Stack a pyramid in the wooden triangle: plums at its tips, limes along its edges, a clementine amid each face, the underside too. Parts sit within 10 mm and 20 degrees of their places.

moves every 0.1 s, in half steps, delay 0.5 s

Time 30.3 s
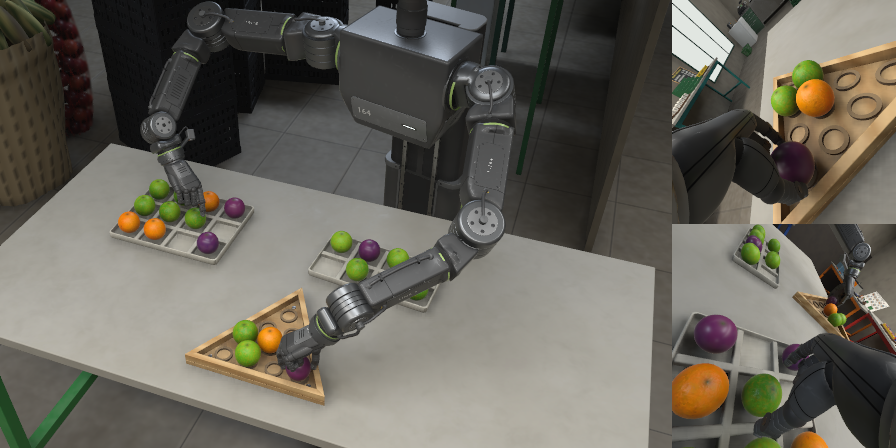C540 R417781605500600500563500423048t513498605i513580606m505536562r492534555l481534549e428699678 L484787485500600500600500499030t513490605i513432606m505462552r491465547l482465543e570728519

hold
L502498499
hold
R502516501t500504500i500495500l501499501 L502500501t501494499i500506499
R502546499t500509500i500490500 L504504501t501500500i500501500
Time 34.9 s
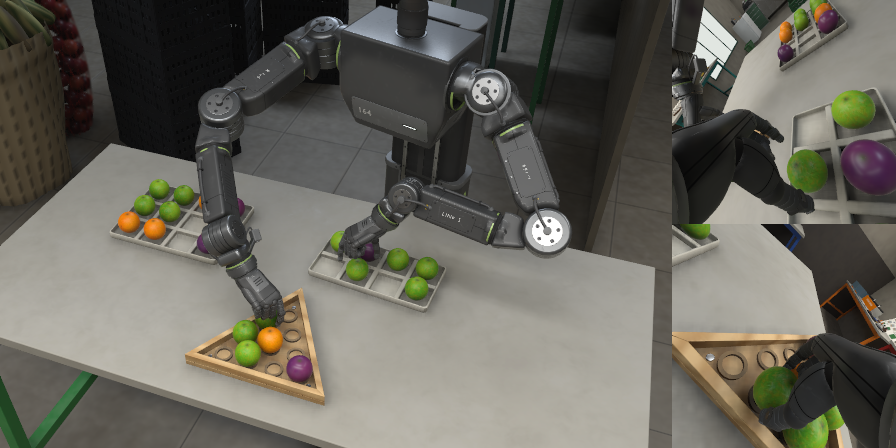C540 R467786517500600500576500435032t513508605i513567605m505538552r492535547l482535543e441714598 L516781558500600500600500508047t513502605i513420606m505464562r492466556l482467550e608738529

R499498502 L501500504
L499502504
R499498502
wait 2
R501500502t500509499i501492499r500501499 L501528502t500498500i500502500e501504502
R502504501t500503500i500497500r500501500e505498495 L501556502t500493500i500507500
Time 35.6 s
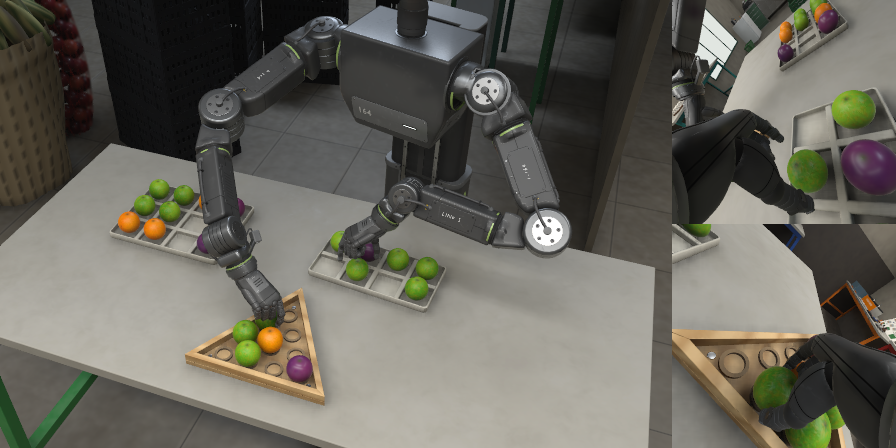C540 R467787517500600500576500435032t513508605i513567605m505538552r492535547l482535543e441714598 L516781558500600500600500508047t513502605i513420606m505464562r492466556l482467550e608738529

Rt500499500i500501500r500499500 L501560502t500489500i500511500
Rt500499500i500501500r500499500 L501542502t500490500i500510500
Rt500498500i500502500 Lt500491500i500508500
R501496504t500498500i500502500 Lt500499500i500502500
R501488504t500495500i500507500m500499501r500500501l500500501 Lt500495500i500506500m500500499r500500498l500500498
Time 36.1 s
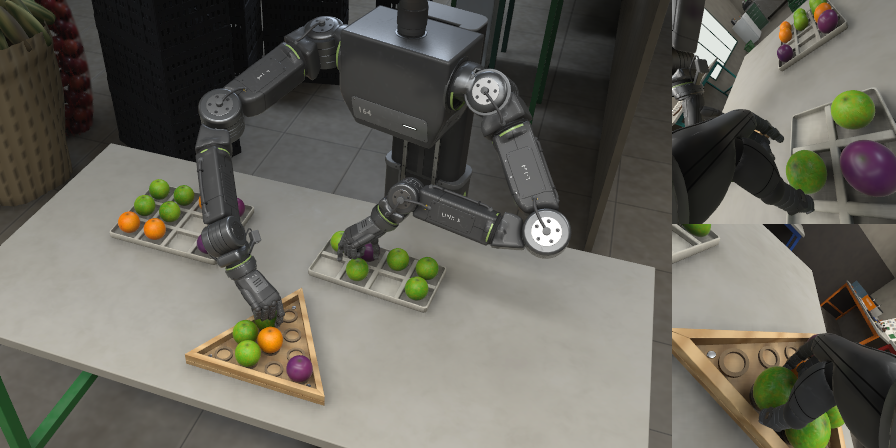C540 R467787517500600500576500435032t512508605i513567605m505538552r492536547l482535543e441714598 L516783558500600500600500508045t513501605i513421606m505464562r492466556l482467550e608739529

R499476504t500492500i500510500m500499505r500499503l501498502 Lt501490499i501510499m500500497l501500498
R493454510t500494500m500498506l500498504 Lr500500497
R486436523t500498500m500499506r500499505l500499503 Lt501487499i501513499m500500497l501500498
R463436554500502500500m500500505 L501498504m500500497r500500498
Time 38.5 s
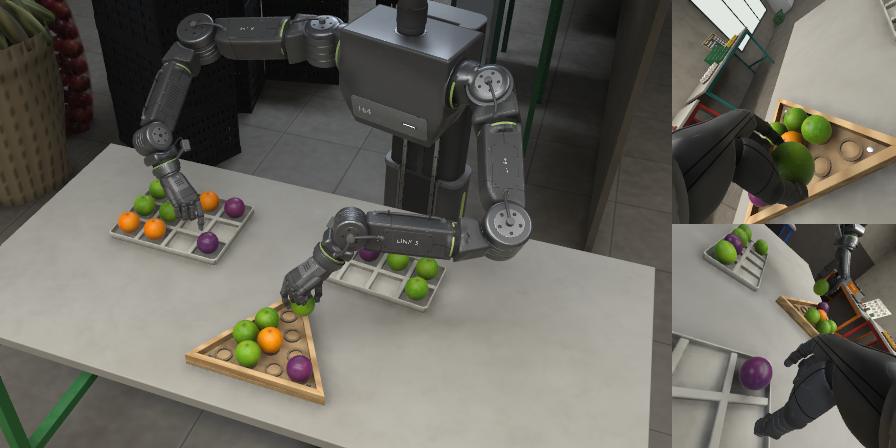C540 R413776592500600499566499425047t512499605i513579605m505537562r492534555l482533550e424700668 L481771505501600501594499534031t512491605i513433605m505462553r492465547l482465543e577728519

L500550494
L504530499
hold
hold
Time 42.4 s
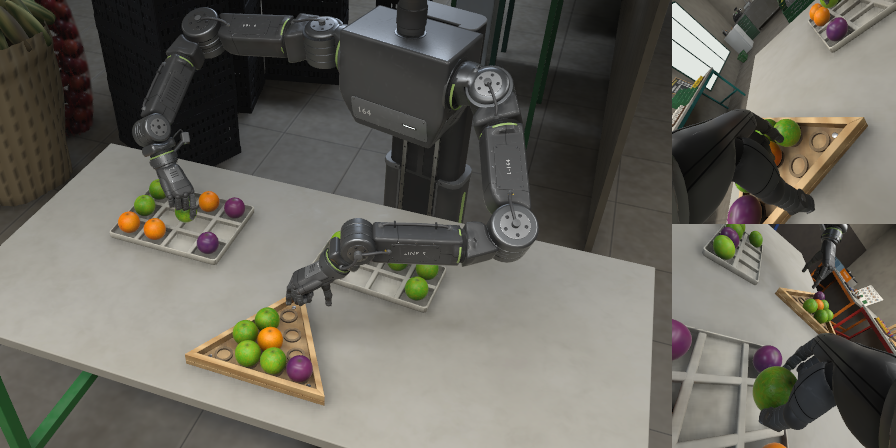C540 R420774586500600501558501419031t512508604i513566605m505538553r491534548l482534543e424700669 L492776522500600499599500489047t513502605i513420605m505464562r492466555l482467550e588730519

R589484396499508498500 L549508580502536499500
R589486394498508501500 L549508580500536500500
R589488394498508501500 L551508579502536499500
R589492394498508501500e516486379 L551508579502538499500
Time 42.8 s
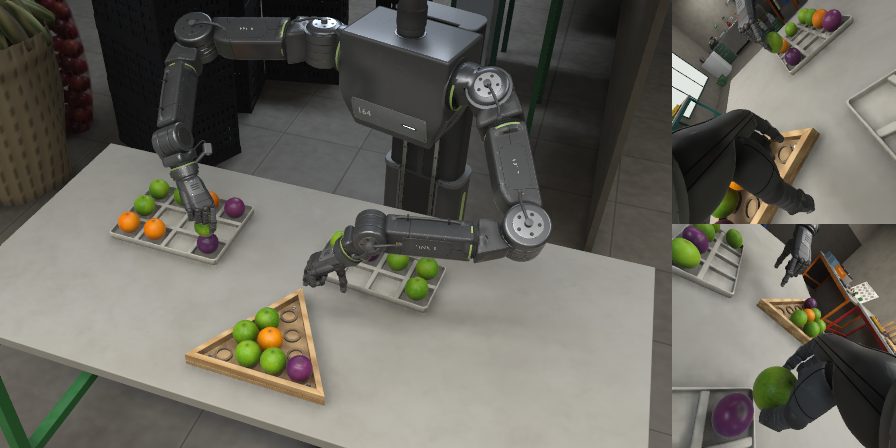C540 R433770570500600500555501417031t512508604i513566605m505538553r491535547l482535543e421698656 L499777534500600499595500470047t513502605i513420605m505464562r492466555l482467550e594730519

R589496394498510501500 L549506580502538499500
R589500394498510501500 L549506580500538500500
R589504394498510501500 L549506580500536500500
R589512394498508501500e555508377 L549506580502536499500
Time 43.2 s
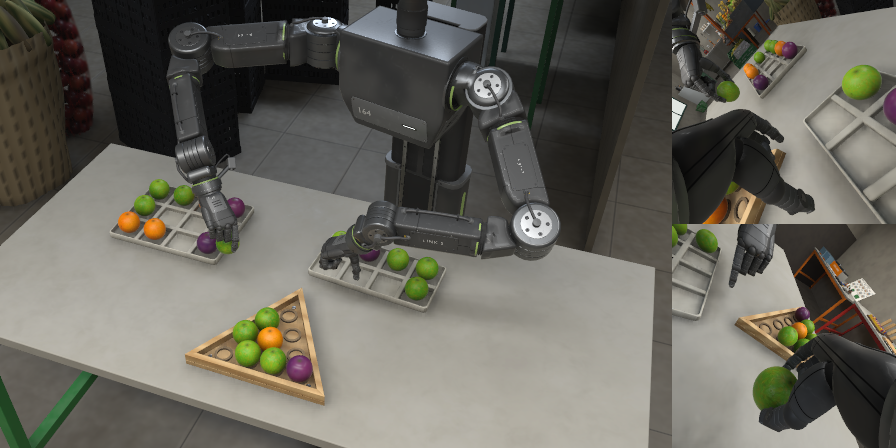C540 R449768550500600501551500414031t512508604i513566605m505538553r491535547l482535543e421697639 L508779549500600499585500448047t513502605i513420605m505464562r492466555l482467550e599731520

R585522397498508501500e563514383 L547504578502536499500
R581538403500508500500e571528389 L543502571502532499500
R575554411498508501500e574542402 L535502559500526500500
R554568435 L523500537500516500500
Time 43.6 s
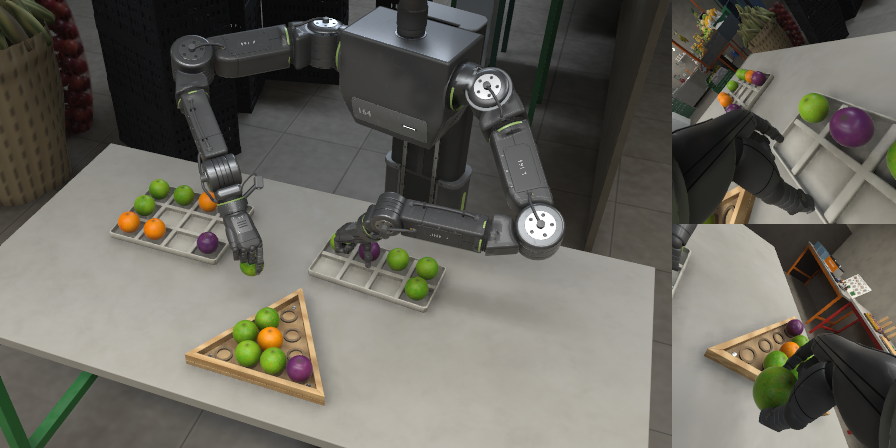C540 R462768534500600500547500412031t512508604i513566605m505538553r491535547l482535543e426695618 L515780560500600499574500433047t513502605i513420605m505464562r492466555l482467550e601732522

R532574460498504501500
R512564484
R503548495
R499528502
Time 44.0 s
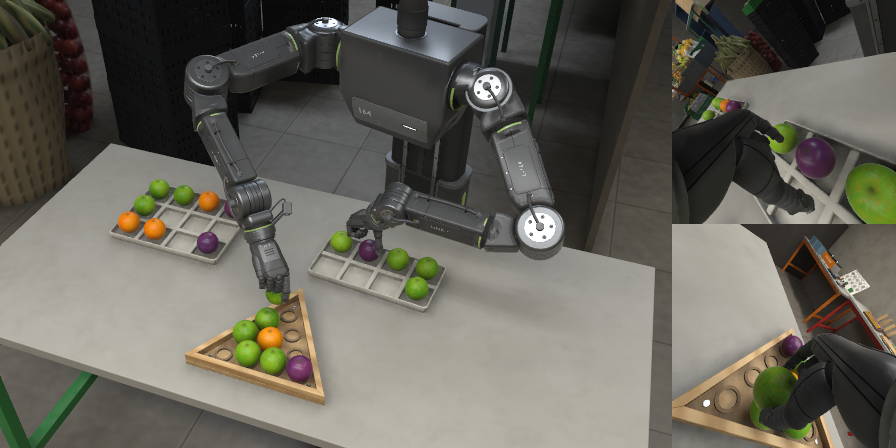C540 R478775515500600501543501410031t512508604i513566605m505538553r491535547l482535543e437699599 L523781573500600500559500419047t513502605i513420605m505464562r492466555l482467550e602733523

hold
hold
hold
hold
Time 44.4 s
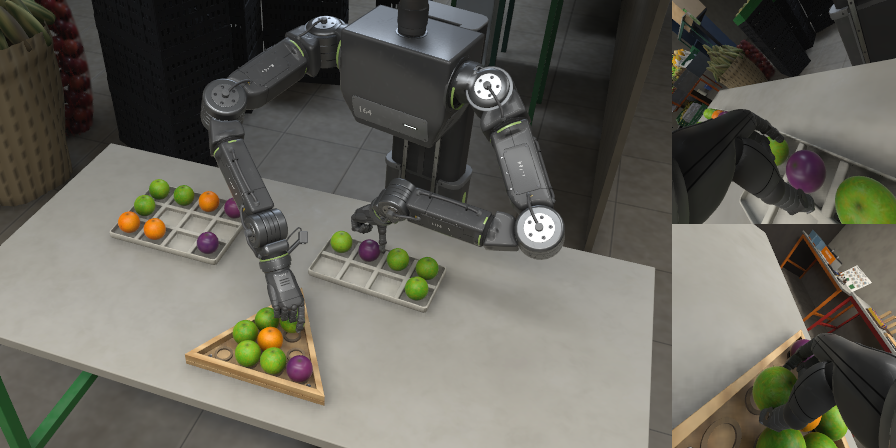C540 R481785511500600501542500409031t512508604i513566605m505538553r491535547l482535543e444707593 L524781574500600500557500418047t513502605i513420605m505464562r492466555l482467550e602733523

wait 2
R499498504 L497500505
hold
R499498504
R499498504
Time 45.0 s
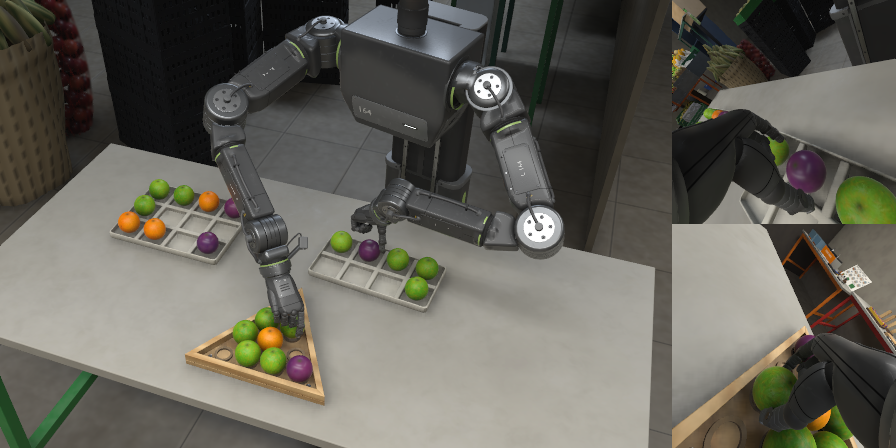C540 R480787512500600500541500409031t512508604i513566605m505538553r491535547l482535543e444708593 L524781574500600500557500418047t513502605i513420605m505464562r492466555l482467550e602733523

L501500502
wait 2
R502500501t500506500i500494500 L501530502t500496500i500505500
Rt500499500i500499500 L501558502t500490500i500511500
Ri500501500 L501562502t500490500i500511500
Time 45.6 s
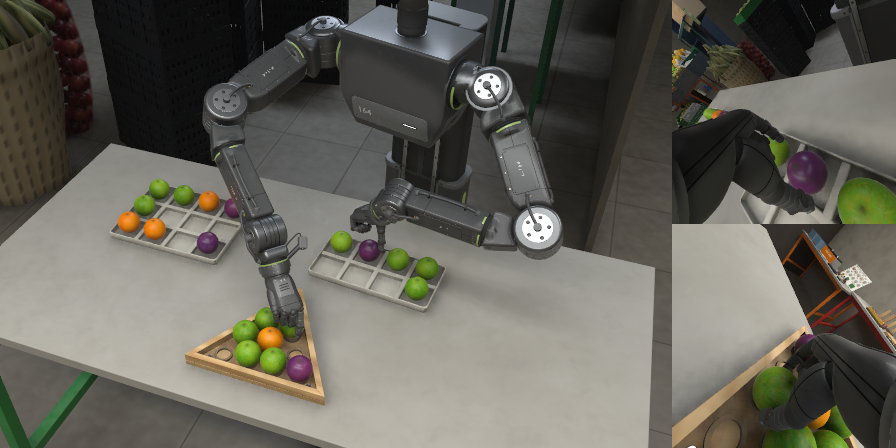C540 R480787512500600500541500409031t512508604i513566605m505538553r491535547l482535543e444708593 L523781575500600500557500418047t513502605i513420605m505464562r492466555l482467550e601733523

Rt500499500i500501500 L501542502t500490500i500510500
Rt500499500i500502500 Lt500492500i500501500
Rt500498500i500502500 Lt500499500i501504500
R501490502t500492500i500510500m500499503r500499503l500499501 Lt500495499i501508499m500500498r500500498l500500498
R499476504i500511500m500499506l501498503 Lt500491500i501512499m500500497
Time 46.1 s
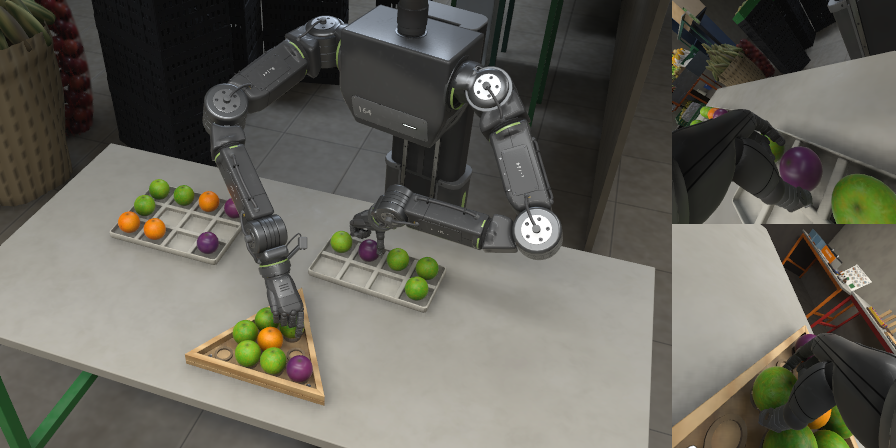C540 R480787512500600500541500409034t512506604i512568606m505538553r491535547l482535543e444708593 L523789575500600500557500418033t513493605i513430606m505464562r492466555l482467550e602736525

R494452510t500495500m500499506l500499504 L501502502t501490500r500500498l501500498
R486436523500498500500m500500505r500500505l500499503e470456521 Lt501487499i501513499m500500497r500500498l501499498
R465438551500494500500m500500504r500500504e451452547 L501498502r500500498
R444452580500492500500r500500503l500500501e437460572 L501490502m500500497r500500498l500500498
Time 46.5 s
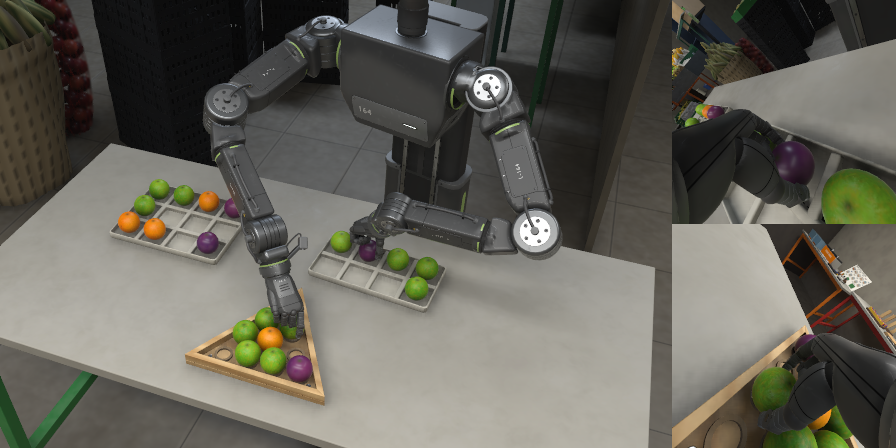C540 R480787512500600500541500409040t512503605i512573606m505537554r492535548l482535543e444708593 L523790575500600500557500418033t513493605i513431605m505464561r492466555l482467549e602736525

R426468600500490500500r500500502l500500501e429474597 L498468501i501513498r500500498l500500498e494484487
R421482609500488500500t500501500l500500501e433486610 L492446494
R419492612502488499500l501500501e442494612 L469434471500494500500m500500498r499500498l500500498
R420498614502488499500l501500501e451498613 L448434446500488500500
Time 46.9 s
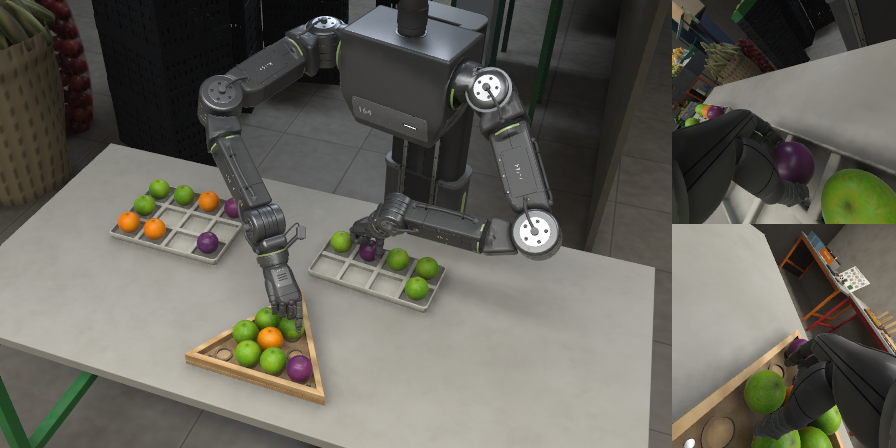C540 R477777516500600500543500410048t512498605i512580606m505536562r492534554l482533548e439702597 L523790575500600500557500418030t513491605i513433605m505464557r492466552l483466546e602737525

R419502612502488499500l500500501 L427446425500484500500i501511499m500499498r500499498l500499499
R419504610502488499500l500500501 L417456413500482500500
R419508612502486499500 L414470410500482500500
R419510612502486499500 L412476408500480500500
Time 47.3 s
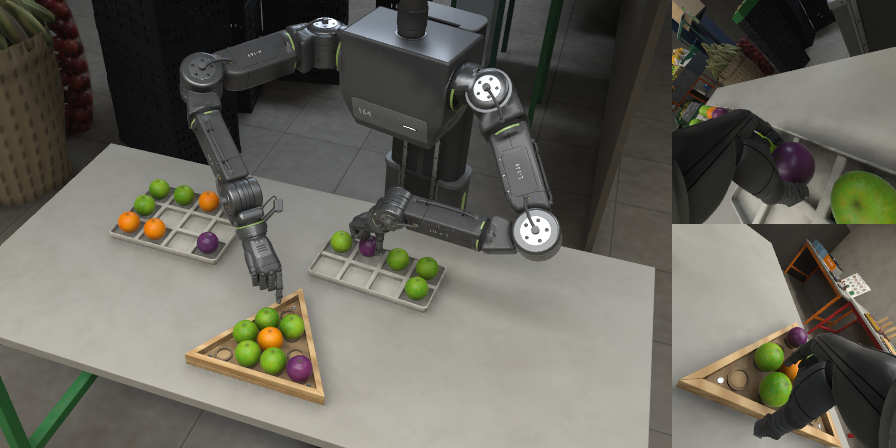C540 R465774531500600499548500412047t512499605i512580606m505536562r492534555l482533549e428698614 L522783573500600500558500418030t513491605i513434605m505464555r492466550l482466544e600733523

R419512612500488500500 L412484408498480501500r499499499l500499499
R421514611500488500500e499512602 L412488408498480501500
R421518609500488500500e505508592 L414496408499480502500
R424522606502488499500e508506581 L414504408499480502500
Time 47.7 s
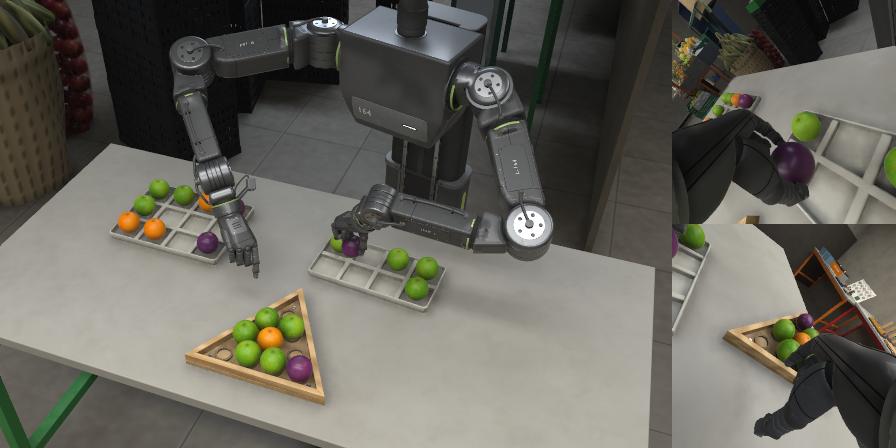C540 R450775552500600500555500416047t512499605i512580606m505536562r492534555l482533550e422699634 L507775557501600500566500425030t513491605i513433606m505463553r492465548l482465543e593730519

R436524589502490499500e509508562 L416516407499480502500
R452522567e507508540 L419530412498482501500
R473514539500496500500e504502522 L439548432498486501500
L461562457498490501500
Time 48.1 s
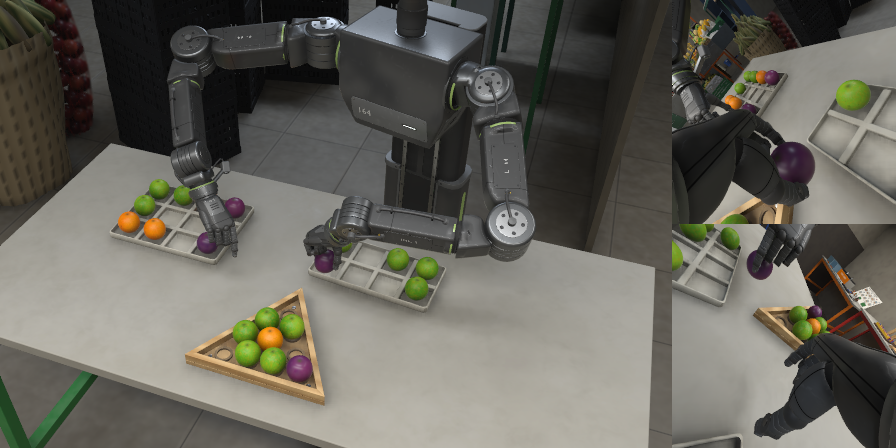C540 R438777568500600499560499420047t512499605i512580606m505536562r492534555l482533550e421701653 L494773544501600500573500432030t513491605i513433606m505463553r491464547l482464543e582728518

L484560480
R502498501 L498546492
L502526499
hold
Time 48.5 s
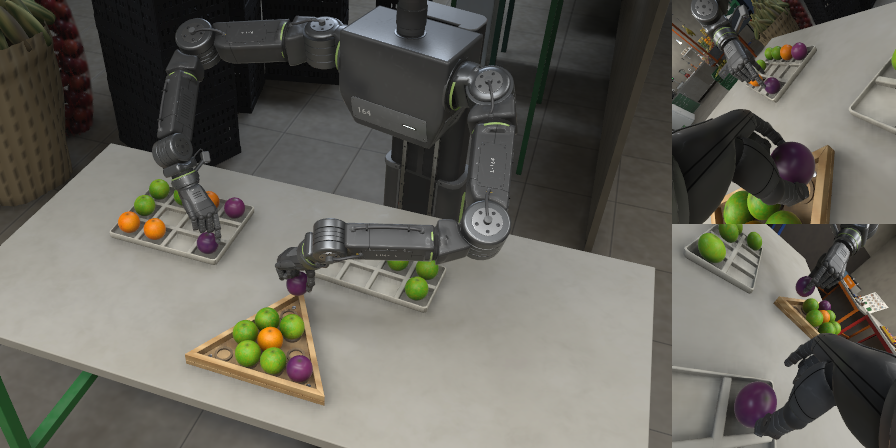C540 R428781581500600499563499423047t512499605i512580606m505536562r492534555l482533550e423702662 L479779528501600501581500441030t513491605i513433606m505463553r491464547l482464543e570729519

hold
hold
hold
hold
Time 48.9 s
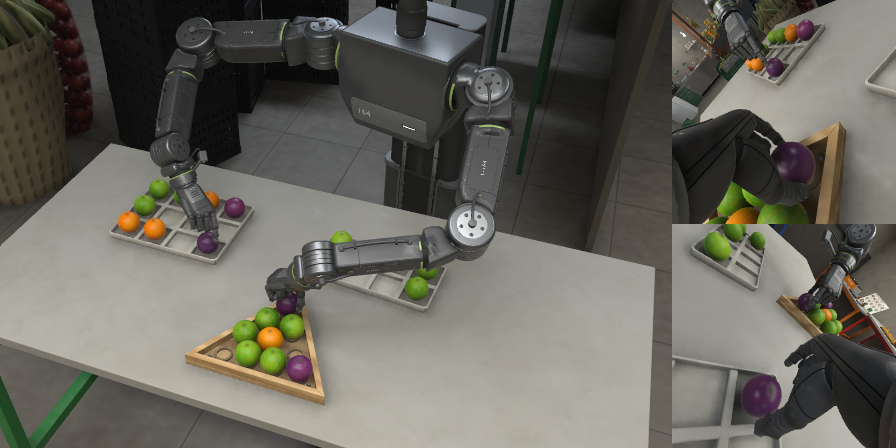C540 R427781581500600500564499423047t512499605i512580606m505536562r492534555l482533550e423702662 L477786526500600501581500442030t513491605i513433606m505463553r491464547l482464543e567732522

L504498499
R506498498 L506498498
hold
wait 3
R502530501t500505500i500496500 L502502501t501494500i500506500
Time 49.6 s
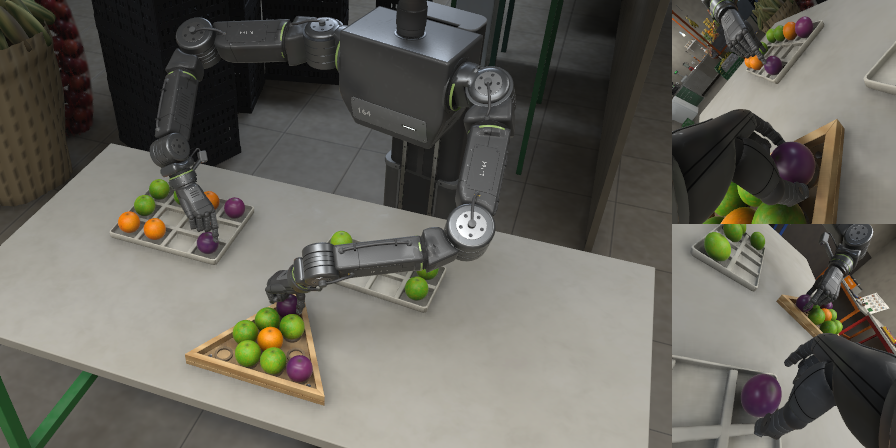C540 R427781581500600500564499423047t512499605i512580606m505536562r492534555l482533550e423702662 L477787526500600500581500442030t513491605i513433606m505463553r491464547l482464543e567732522

R502556501t500510500i500490500 L502504501t500501500i500501500
R502560501t500511500i500490500 Li500499500
R504540501t500510500i500491500 Lt500501500i500499500
R502518501t500501500i501500500 Lt500501500i500498500
Rt501504500i501496500m500500499r500500499l500500499 Lt500502500i500498500
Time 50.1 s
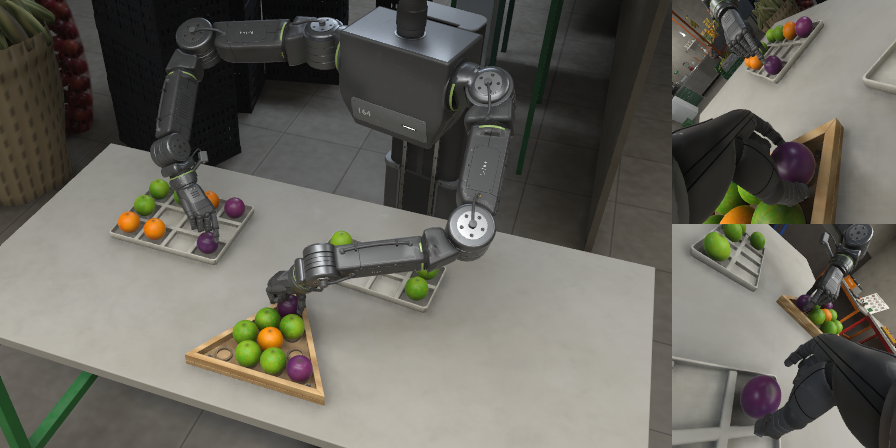C540 R428781581500600500564499423047t512499605i512580606m505536562r492534555l482533550e422703661 L477787526500600500581500442030t513491605i513433606m505463553r491464547l482464543e567732522

Rt501509499i501491499m500500497r500500497l501500498 L504488501t500508500i500491500m500501503r500500501l500501503
Rt501510499 L504476501t500509500i500490500m500500505r500502505
Rt500513499i500488499m500500497l501500498 L511452501t500505500m500500505r500501504l501502505
Rt500514499m500500497r500500498l500500498 L522436504500502500500m500500505l500501502
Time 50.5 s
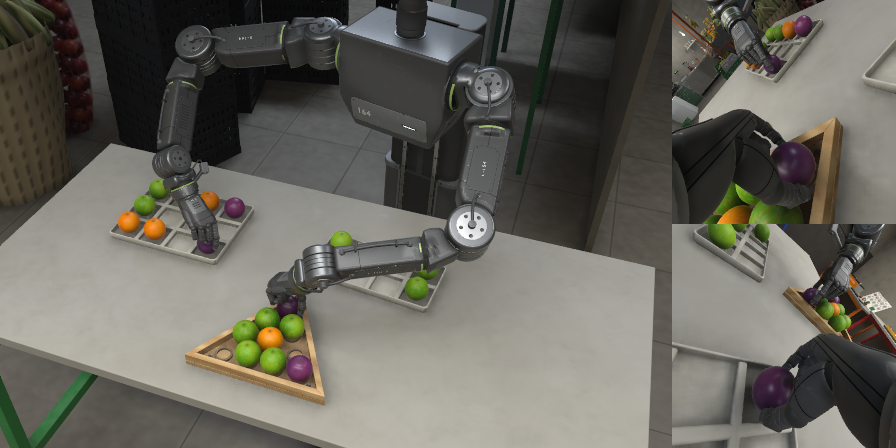C540 R428790581501600500564499423032t512509605i512571606m505536562r492534555l482533550e422706659 L477787526500600500581500442034t513493605i513431606m505463553r491464547l482464543e567733522

R504496501i501487499r500500498l500500498 L547440512500506500500m500500504r500500502l500500501e545472477
R504488499m500500497r500500498l500500498 L569456516500508500500m500500503l500500501
R505468496 L587478521500510500500r500500502
R506444486500504500500m500500498r500500498l500501498 L596490523502510499500m500500501l500500501
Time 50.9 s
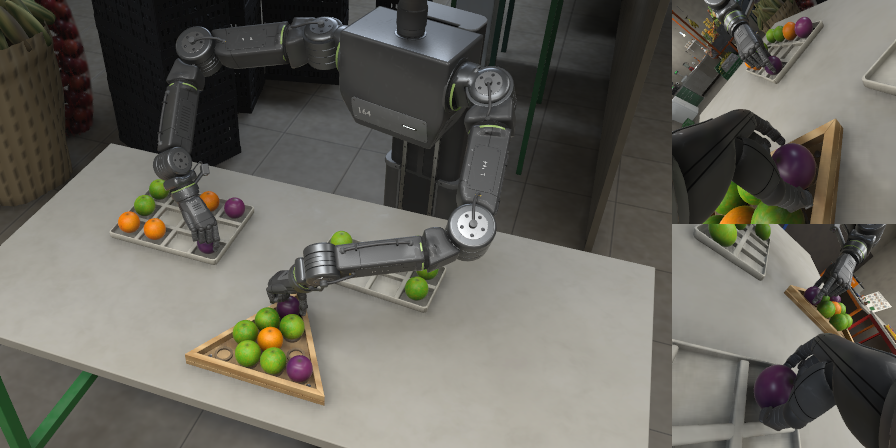C540 R428790581500600500564499423031t513510604i513569605m505536558r492534553l483533548e422706659 L478784526500600500582500442047t513502605i513421606m505463558r491466551l482466546e568732521

R512432453500514500500 L598500524502510499500r500500502l500500501
R520432417500524500500m500501499r500501498 L600504524502510499500
R528444386500530500500e489480418 L598508522502510499500l501500501
R530456371500534500500e491476403 L598510522502510499500r500501501
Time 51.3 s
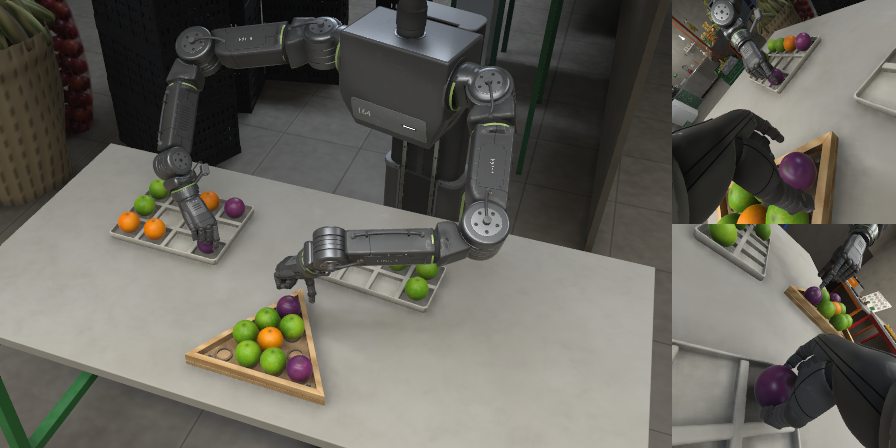C540 R428789581500600500564499423029t512511605i513568605m505536555r492533551l482533545e422706659 L485776528500600499580500440047t513501605i513420606m505463562r491466553l481466548e578728518

R531466365500536500500e497474385 L598512522502510499500
R531474365499538502500t501513498m500501499r500501499l500501499 L598512524500510500500l500501501
R531478365499538502500 L596510525500512500500
R533482364498538501500 L596512525499512498500
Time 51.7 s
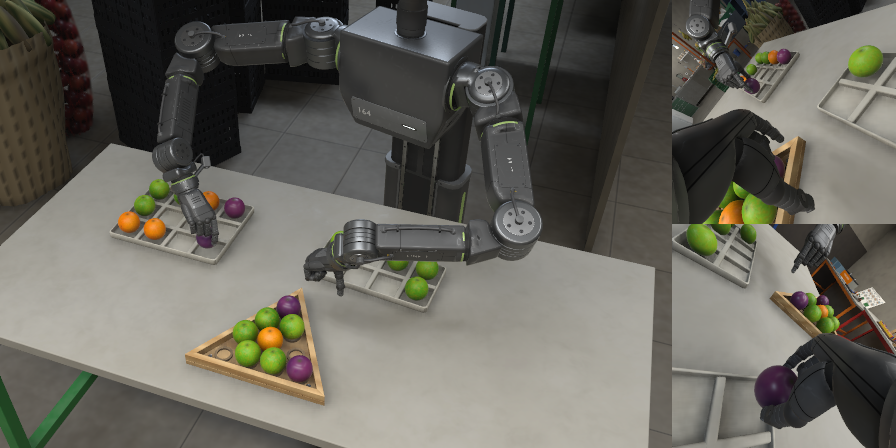C540 R430778570500600500555500416030t512511605i513568605m505537553r492534548l482534544e421702654 L503776532500600500576500435047t513501605i513420606m505463562r491466555l482466549e593727518

R533486364498538501500 L596512525501512498500
R533492364498538501500 L596512523501510498500
R530498363499538502500e558494367 L596510523502510499500
R530506363499538502500e572506365 L594510524500510500500
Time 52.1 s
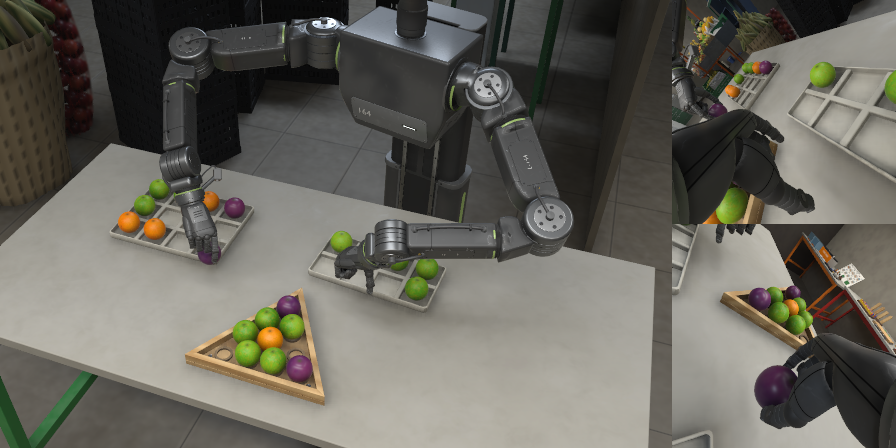C540 R435774547500600501536500407030t512511605i513568605m505538553r492535548l482535543e422698635 L519778536499600499572500431047t513501605i513420606m505463562r491467556l482467550e608725520

R531520367499538502500e584526371 L585506522500510500500
R530536375498536501500e595546380 L572504519
R522554407498528501500 L546502514
R512564440498518501500 L522500506
